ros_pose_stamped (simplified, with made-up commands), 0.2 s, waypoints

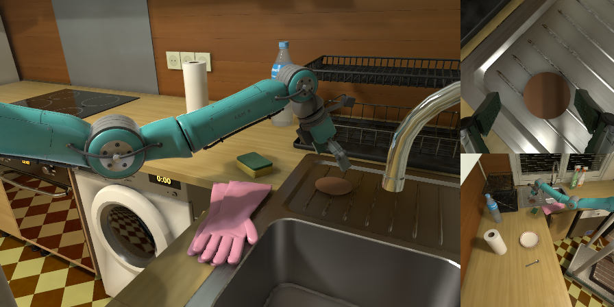R 1217 42 66, 48 1 -88, 3 -100 0, 96. Camera 773 -626 437, 23 88 -41, 96 -28 -4
pose: {position: {x: 1.2170, y: 0.0419, z: 0.0658}, orientation: {x: -0.968, y: -0.014, z: -0.249, w: 0.003}}
gripper: {position: 0.0960}

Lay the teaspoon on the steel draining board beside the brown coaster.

pose: {position: {x: 1.2035, y: 0.0613, z: 0.0671}, orientation: {x: -0.968, y: -0.027, z: -0.248, w: 0.007}}
gripper: {position: 0.0560}
